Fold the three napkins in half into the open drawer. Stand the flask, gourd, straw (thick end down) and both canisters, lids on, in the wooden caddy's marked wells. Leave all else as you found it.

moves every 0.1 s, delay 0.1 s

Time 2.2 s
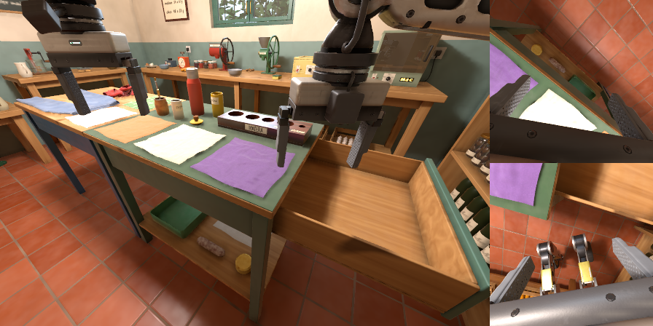C533 R529542317500600500600500499110e593500286 L434528341500600500400500501110e405488277 E501533

hold
E509510
E529535
E556567
E576592
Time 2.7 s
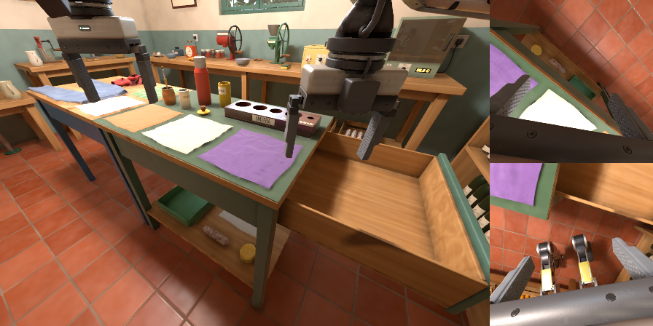C537 R534541315500600500600500493110e596498281 L441527346500600500400500507110e408487283 E505538

E582599
E570584
E544553
hold
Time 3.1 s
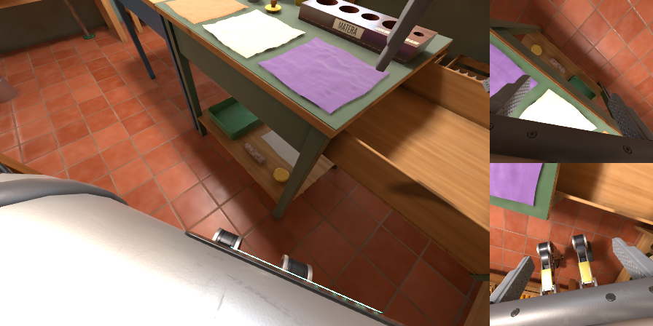C560 R559534305500600500592500462110e607492253 L480520363500600500408500538110e429480314 E523560

hold
hold
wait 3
E500497
E499478
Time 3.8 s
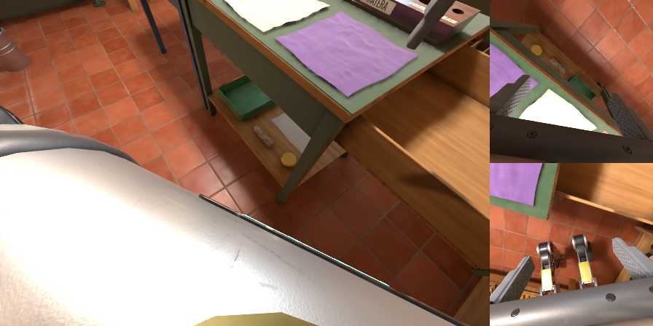C563 R562533303500600500591500458110e608491249 L486520365500600500409500542110e433479318 E526563

E498448
E496416
E495396
E495394
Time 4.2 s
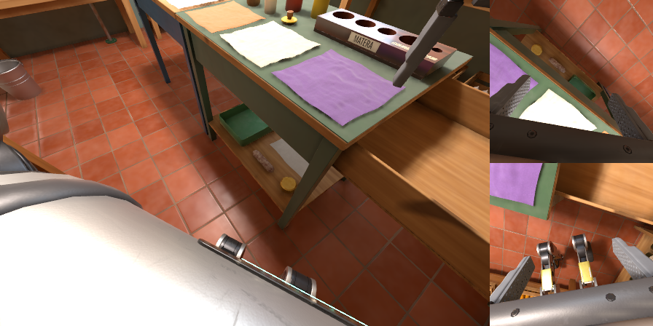C553 R562536301500600500591500458110e608493247 L485522362500600500409500542110e432482315 E525553

E496413
E497446
hold
hold
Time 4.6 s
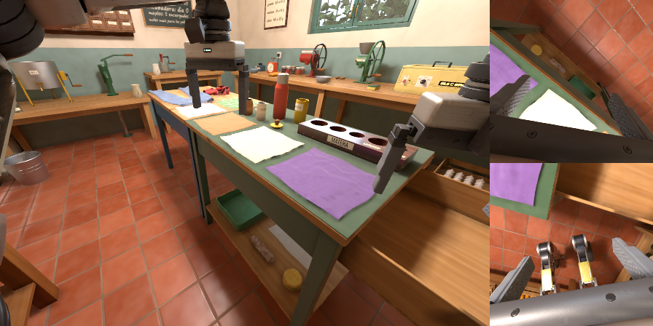C530 R561543298500600500591500459110e607500244 L483529357500600500409500540110e431489310 E524530

hold
hold
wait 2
E503500
E520505
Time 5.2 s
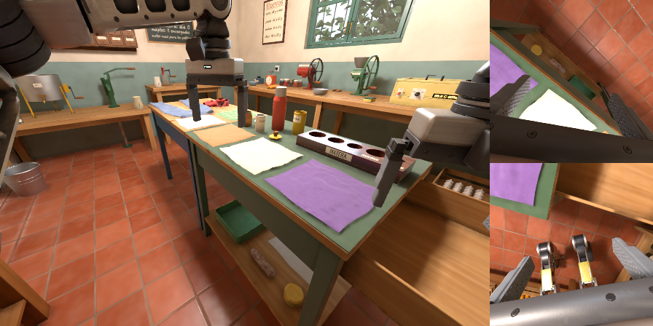C528 R560544298500600500592500460110e607501244 L483530357500600500408500540110e431490310 E524529

E549514
E583524
E612532
E628537
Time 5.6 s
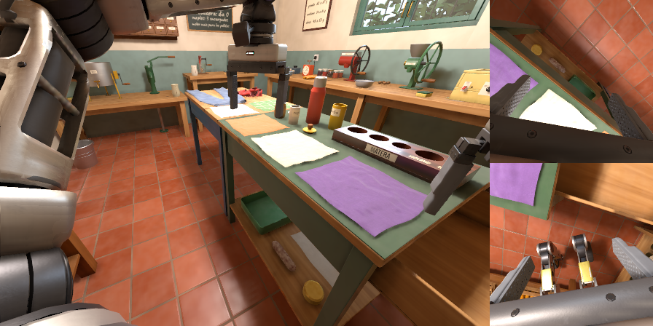C532 R574542283500600500580500440110e608500220 L512529358500600500420500560110e450488323 E537532

E629537
E614533
E586524
hold
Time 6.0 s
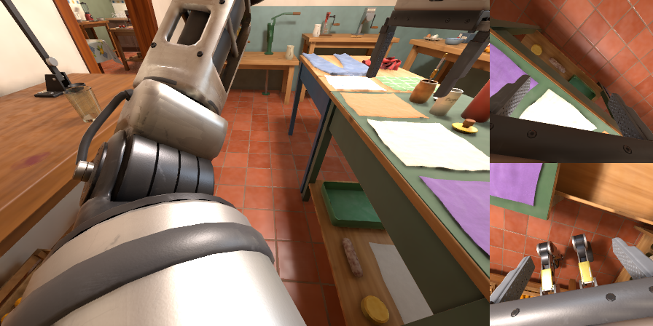C541 R590539239500600500539500408110e588497168 L575526335500600500461500592110e504485337 E567541

hold
hold
hold
hold
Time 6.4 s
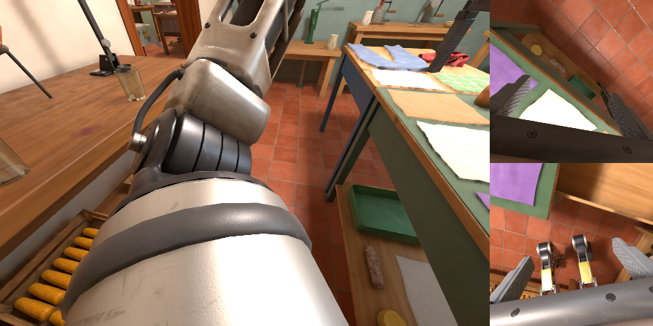C543 R591539228500600500528500404110e579496158 L587525326500600500472500596110e517485336 E574543

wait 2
E498500
E486500
E464499
E437497
E410496
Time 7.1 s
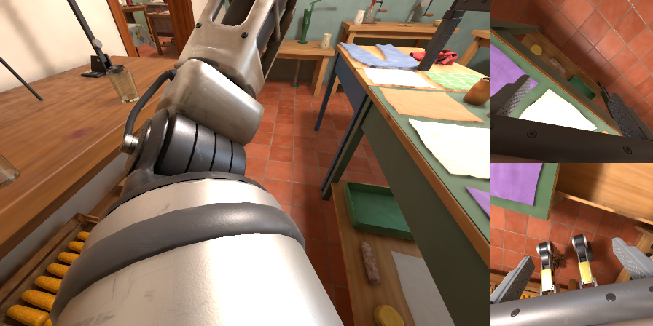C543 R591539233500600500533500405110e583496162 L582525330500600500467500594110e511485337 E571543

E385494
E363493
E345493
E333492
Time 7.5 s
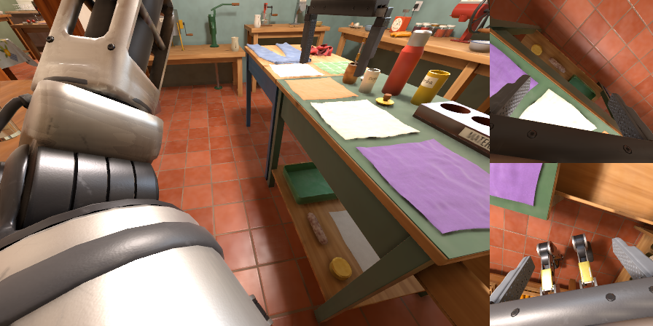C541 R581539272500600500570500429110e605497205 L531526356500600500430500571110e465485331 E546542

E326492
E325492
E330492
E341492
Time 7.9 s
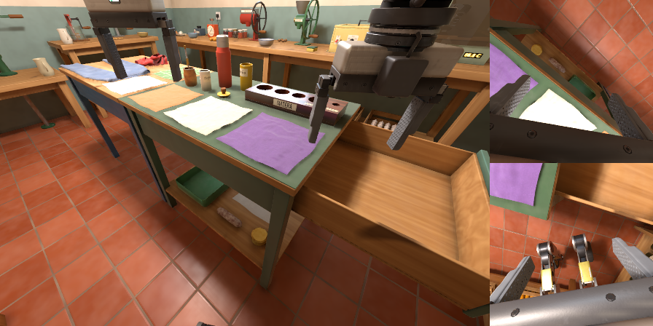C539 R533540316500600500600500495110e595497283 L439526345500600500400500505110e407486282 E503540

E356493
E376494
E400495
E428497
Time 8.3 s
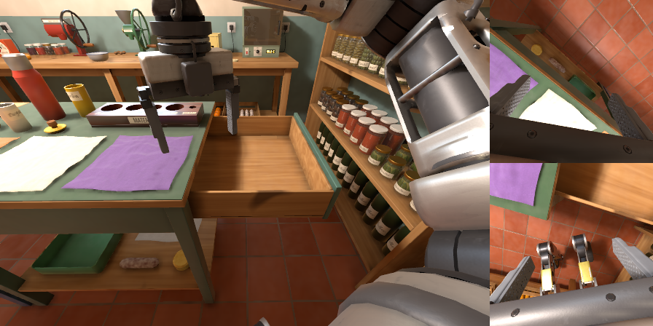C538 R474541319500600500583500556110e544498330 L382527285500600500417500444110e395486215 E466538

E457498
hold
hold
hold
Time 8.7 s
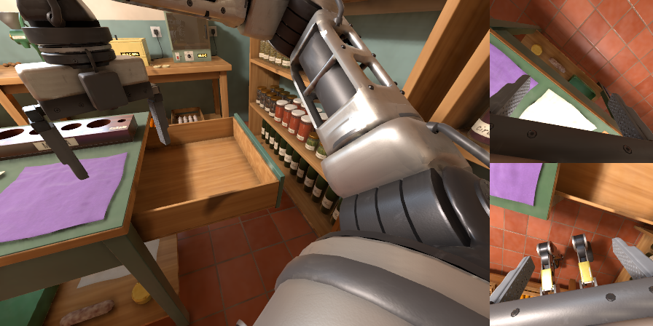C537 R453541310500600500566500575110e518498338 L373527254500600500434500425110e402487190 E452537

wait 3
E501500
E515499
E543499
E577498
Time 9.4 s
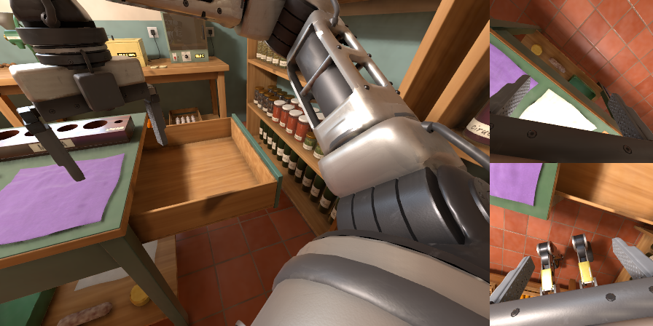C537 R454541310500600500566500575110e519498338 L373527255500600500434500425110e402487190 E452537

E608497
E627496
E632495
E621496
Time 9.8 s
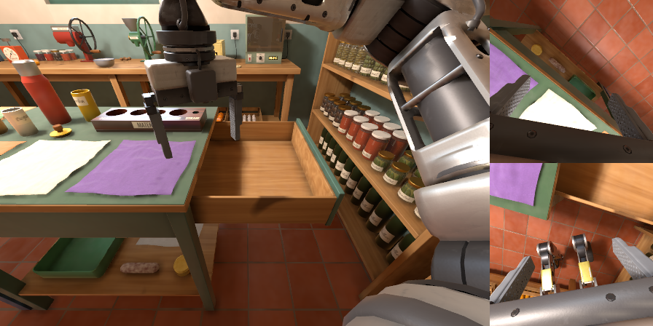C536 R488541321500600500590500543110e559498322 L392527301500600500410500457110e394487231 E475537

E596497
E560498
hold
hold
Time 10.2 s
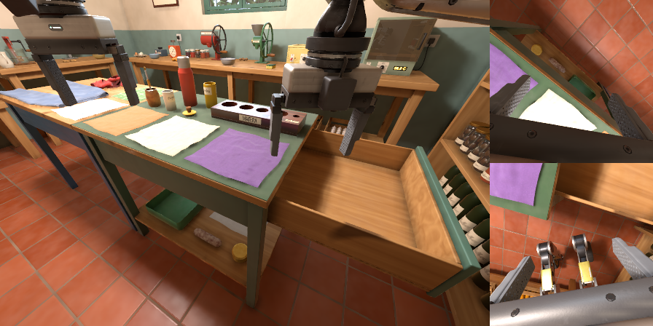C535 R528541317500600500600500500110e593499287 L434528341500600500400500500110e404487277 E501536

hold
hold
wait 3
R499500500
R496501499499501502500
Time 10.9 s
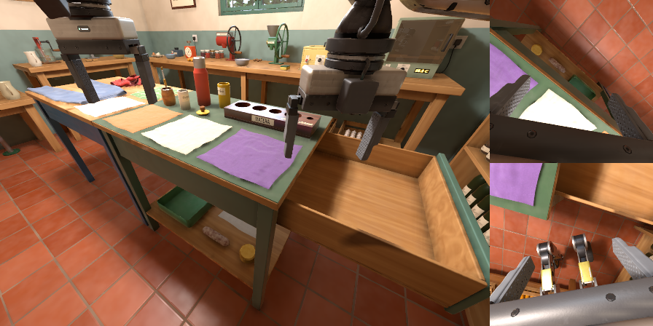C535 R532541316500600500600500496110e595499283 L438528344500600500400500504110e406487280 E503536

R492501497498503504500
R487502495497505507500e500499499
R482502493495507509500e500498499
R478501492494508511500e500499500
